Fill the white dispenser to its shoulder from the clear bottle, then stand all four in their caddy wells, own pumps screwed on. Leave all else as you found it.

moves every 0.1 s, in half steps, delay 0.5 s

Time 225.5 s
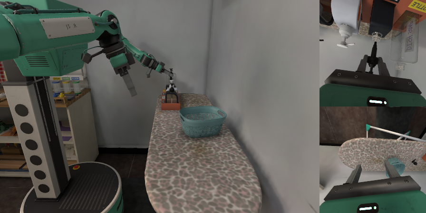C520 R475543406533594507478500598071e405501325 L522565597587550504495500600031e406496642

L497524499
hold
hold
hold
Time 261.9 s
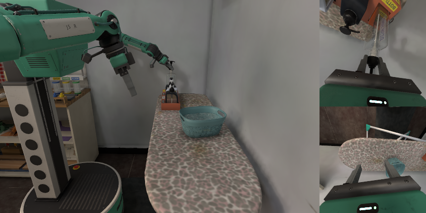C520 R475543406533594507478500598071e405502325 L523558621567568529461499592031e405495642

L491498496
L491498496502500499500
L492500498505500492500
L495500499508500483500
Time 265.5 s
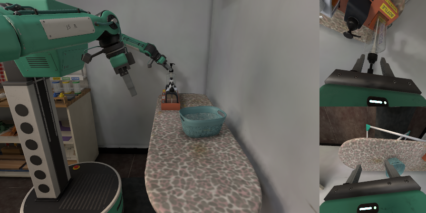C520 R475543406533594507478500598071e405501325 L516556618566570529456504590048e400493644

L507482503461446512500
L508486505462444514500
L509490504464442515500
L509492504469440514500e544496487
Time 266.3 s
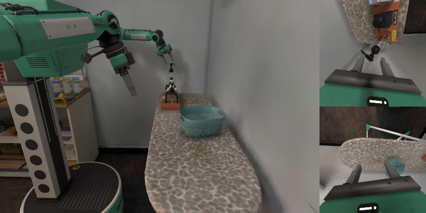C520 R475543406533594507478500598071e405502325 L518545619538591516409533524048e410493641

L504500502482440520500
L501500502486442520500
L500500500491454515500
L499500498495468510500
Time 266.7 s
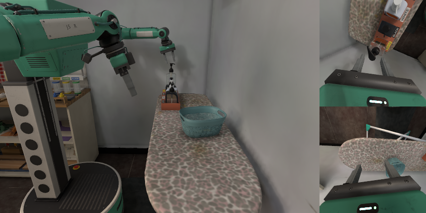C520 R475543406533594507478500598071e405501325 L520544619521597509406522475048e419493638

L497498499497484507500
L497498499
hold
hold
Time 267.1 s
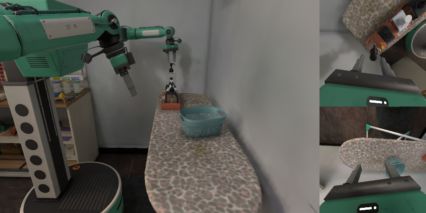C520 R475543406533594507478500598071e405501325 L521545620504600502423504436048e427494634

hold
L495524499e500500500
L495552499
L495568499502498499500
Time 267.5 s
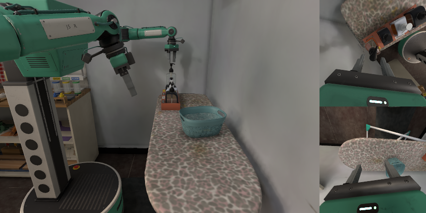C520 R475543406533594507478500598071e405501325 L521545620500600499430500428048e429494634

L497568499
L497552499
L497530499
L497512499
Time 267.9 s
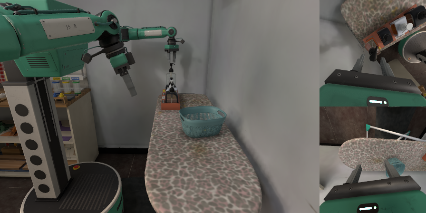C520 R475543406533594507478500598071e405501325 L521549620500600500430500429048e428495634

hold
hold
L499498498500500500474
hold
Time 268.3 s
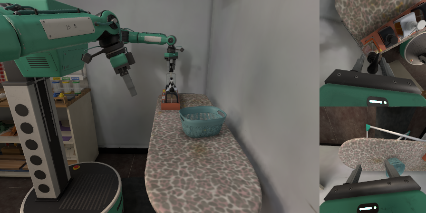C520 R475543406533594507478500598071e405501325 L521561620500600500431500428048e428498633

hold
hold
hold
hold
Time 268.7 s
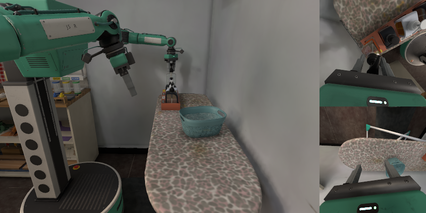C520 R475543406533594507478500598071e405501325 L521562620500600500431500428048e428499633

L497496499500524500500
L497496499499550498500
L497496499499578498500
L496498498498600501500e505498497
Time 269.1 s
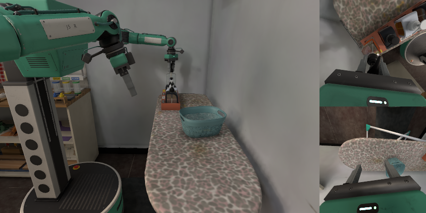C520 R475543406533594507478500598071e405501325 L521562620500600500431500428031e428499633

L498498497498610501500
L498498497498614501500
L498498497498614501500e505498497
L496498498498614501500
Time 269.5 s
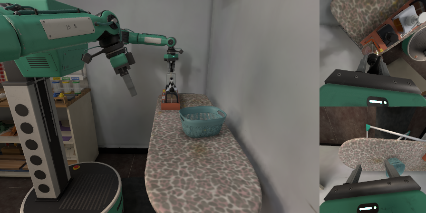C520 R475543406533594507478500598071e405501325 L521562620501600500416501446031e428499634

L496498498498614501500
L496498498498614501500
L497498499498614501500e505498497
L499498498497612499500
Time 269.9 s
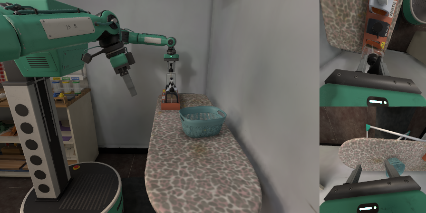C520 R475543406533594507478500598071e405501325 L521562620500600501403500523031e428498633

L498498497497612499500
L498498497498614501500
L498498497498614501500e505498497
L496498498497614502500
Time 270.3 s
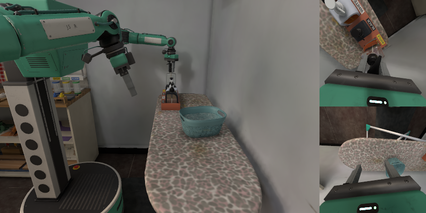C520 R475543406533594507478500598071e405501325 L521563620500600501451499587031e428498633

L496498498497614502500
L496498498497614502500
L496498498497614502500e503494498
L496498498498612501500
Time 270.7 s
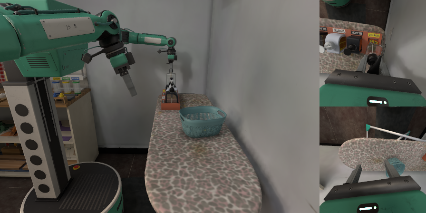C520 R475543406533594507478500598071e405501325 L521563620500600502530499595031e429498633

L496498498498612501500
L496498498498614501500
L496498498498614501500
L497498499498614501500e505498497
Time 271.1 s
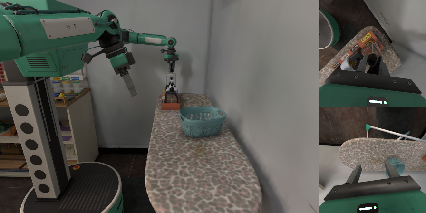C520 R475543406533594507478500598071e405501325 L521563620500600501590499543031e429498633

L497498499498614501500
L496498498498610501500
L496496498498590501500
L496496498498566501500
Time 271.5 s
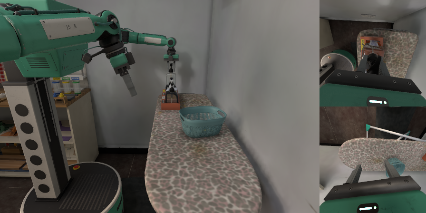C520 R475543406533594507478500598071e405502325 L521563620501600501593500463031e428498633

L496496498498536501500
L498496497498514501516
hold
L497498499
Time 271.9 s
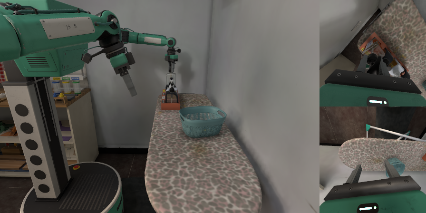C520 R475543406533594507478500598071e405501325 L521563620501600501539501408031e428498633

hold
L497494499
L499470498e506486499
L499444498500498500500
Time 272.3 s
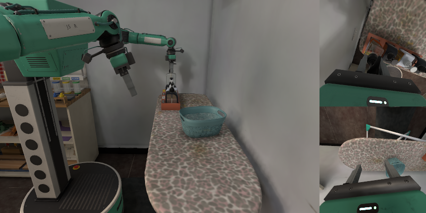C520 R475543406533594507478500598071e405501325 L521563620501600501517501401047e428498633

L497426499500494500500
L497424499500484500500
L498442501500460500500
L500466500500432500500
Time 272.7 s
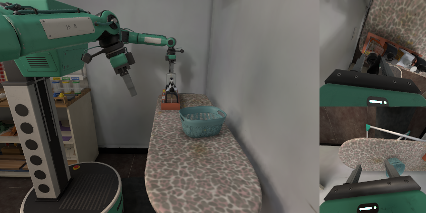C520 R475543406533594507478500598071e405501325 L521562620500600500517500401047e428497633

L500486500500408500500
L497494499501392502500e503496498
L497498499501384502500
L497498499501382502500
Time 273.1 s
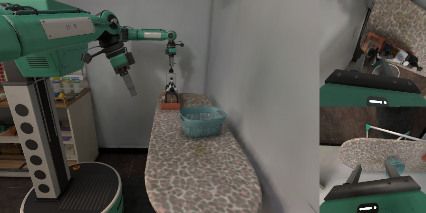C520 R475543406533594507478500598071e405501325 L521548620500600500526500403047e428493634

L497500499500382500500
L497498499500384500500e508498498
L497496499501384502500
L499496498501384502500
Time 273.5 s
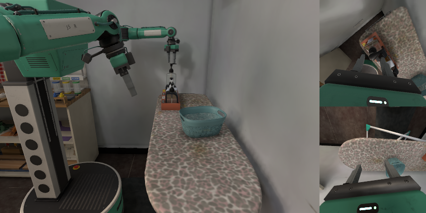C520 R475543406533594507478500598071e405502325 L521545620500600500581500442047e428493634

L499500498500382500500
L497498499500382500500e502500499
L497498499500382500500
L497496499501384502500
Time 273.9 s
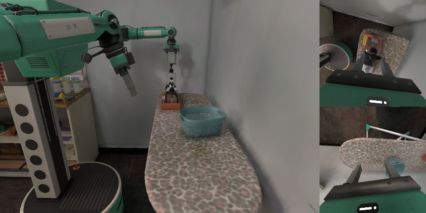C520 R475543406533594507478500598071e405501325 L521545620500600500597500522047e428493634

L499498498501384502500e505498497
L499498498500384500500
L497498499500382500500
L497498499500382500500
